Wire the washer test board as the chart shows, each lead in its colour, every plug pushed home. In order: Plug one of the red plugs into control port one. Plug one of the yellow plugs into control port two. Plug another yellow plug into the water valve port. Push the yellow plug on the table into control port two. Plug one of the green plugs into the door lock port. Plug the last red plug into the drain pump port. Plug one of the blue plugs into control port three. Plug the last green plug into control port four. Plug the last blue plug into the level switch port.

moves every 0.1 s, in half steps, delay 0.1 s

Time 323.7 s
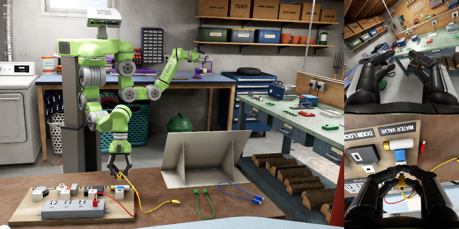C515 R446650557502597476600499502000t518495643i518506643m482513646r482486646e407614635 L555545823576510565553548430029t518523647i518477646m482477646r482523646e467601765

Rt500495501i500505502m500497499r500503499
Rt500496501i500505502
hold
Rt500512495i500484492m500479490r500522491
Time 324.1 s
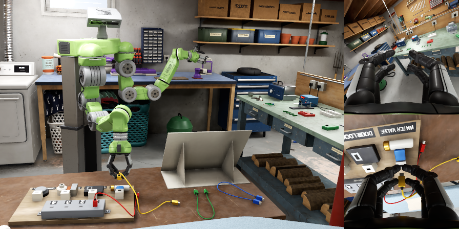C515 R446650557502597476600499502003t518490644i518510645m482515646r482485646e407614635 L555545823576510565553548430029t518523647i518477646m482477646r482523646e467601765

Rt500524487i500468479m500464479r500536479
Rt500527484i500463473m500459472r500541472
Rt500520487i500470479m500463477r500536477
Rt500513492i500478487m500471485r500528485
Rt500506496i500487493m500480491r500519491
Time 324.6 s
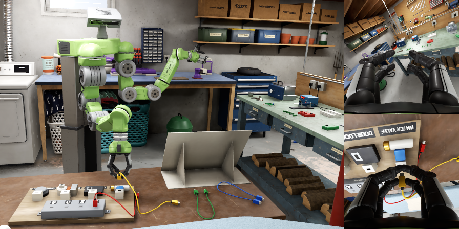C515 R446650557502597476600499502000t518495643i518506643m482514646r482487646e407614635 L555545823576510565553548430029t518523647i518477646m482477646r482523646e467601765

Rt500499500i500497499m500489496r500510496
Rt500495502i500505502m500497499r500503499
Rr500503499
Rt500497501i500504502
Rt500507497i500490496m500485494r500515494
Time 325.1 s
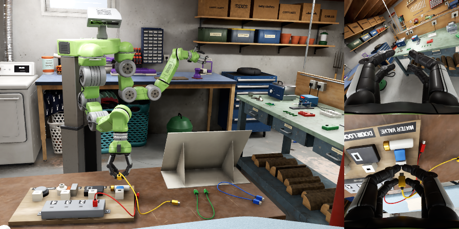C515 R446650557502597476600499502004t518491644i518510645m482515646r482485646e407614635 L555545823576510565553548430029t518523647i518477646m482477646r482523646e467601765

Rt500519490i500473484m500469484r500530484
Rt500528483i500462472m500458472r500541472
Rt500521487i500470479m500463477r500537477
Rt500514492i500479487m500471485r500529485
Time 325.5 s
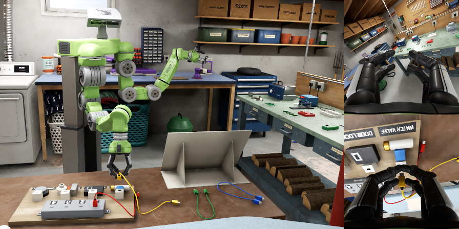C515 R446650557502597476600499502000t518496643i518505643m482513646r482487645e407614635 L555545823576510565553548430029t518523647i518477646m482477646r482523646e467601765

Rt500507496i500487493m500480491r500520491
Rt500500499i500497499m500490496r500510496
Rt500495501i500505502m500497499r500503499
Rt500495501
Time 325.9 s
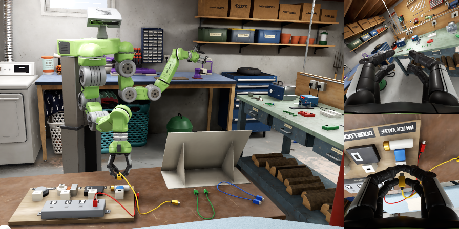C515 R446650557502597476600499502000t518493643i518506644m482514646r482486646e407614635 L555545823576510565553548430029t518523647i518477646m482477646r482523646e467601765

hold
Rt500507498i500490496m500485494r500515494
Rt500520490i500473484m500469483r500530484
Rt500528483i500462472m500458472r500542472
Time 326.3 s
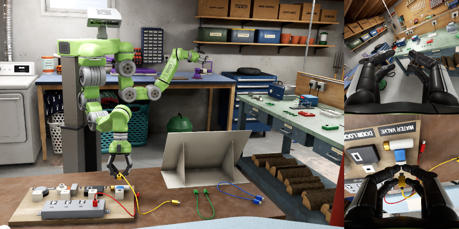C515 R446650557502597476600499502000t518494643i518505643m482514646r482486646e407614635 L555545823576510565553548430029t518523647i518477646m482477646r482523646e467601765

Rt500521487i500470479m500463477r500537477
Rt500514492i500479487m500471485r500529485
Rt500507496i500488493m500480491r500520491
Rt500500499i500497499m500490496r500510496
Rt500495502i500505502m500497499r500503499
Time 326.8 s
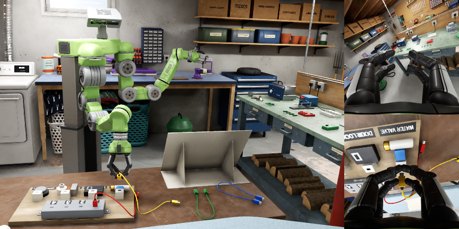C515 R446650557502597476600499502000t518495643i518506643m482514646r482486646e407614635 L555545823576510565553548430029t518523647i518477646m482477646r482523646e467601765

Rt500495502
hold
Rt500507497i500490496m500485494r500515494
Rt500520490i500473484m500469484r500530484
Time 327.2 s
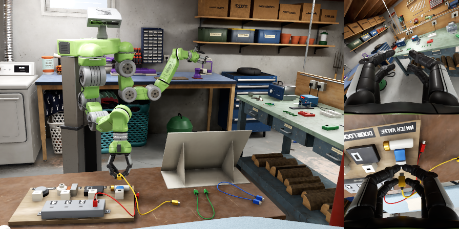C515 R446650557502597476600499502004t518490644i518510645m482515646r482485646e407614635 L555545823576510565553548430029t518523647i518477646m482477646r482523646e467601765

Rt500528482i500462472m500458472r500541472
Rt500521487i500470479m500463477r500537477
Rt500514492i500479487m500471485r500529485
Rt500507496i500488493m500480491r500520491
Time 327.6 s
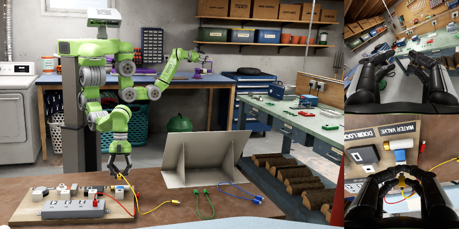C515 R446650557502597476600499502000t518495643i518505643m482513646r482487645e407614635 L555545823576510565553548430029t518523647i518477646m482477646r482523646e467601765

Rt500500499i500497499m500490496r500510496
Rt500495501i500505502m500497499r500503499
hold
Rt500497501i500504502
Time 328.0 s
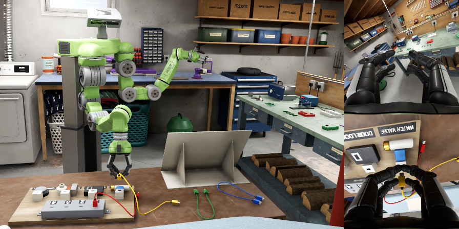C515 R446650557502597476600499502001t518491643i518508644m482515646r482485646e407614635 L555545823576510565553548430029t518523647i518477646m482477646r482523646e467601765

Rt500507498i500490496m500485494r500515494
Rt500519490i500473483m500469483r500531483
Rt500528483i500462472m500458472r500542472
Rt500521487i500470479m500463477r500537477
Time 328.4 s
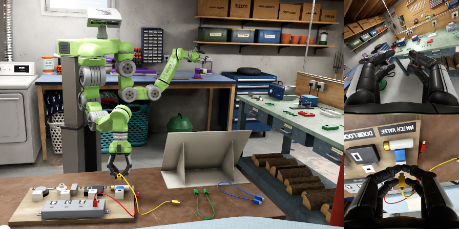C515 R446650557502597476600499502000t518495643i518505643m482514646r482487645e407614635 L555545823576510565553548430029t518523647i518477646m482477646r482523646e467601765

Rt500514492i500479487m500471484r500528485
Rt500507496i500488494m500480491r500519491
Rt500500499i500497499m500489496r500510496
Rt500495502i500505503m500497499r500503500
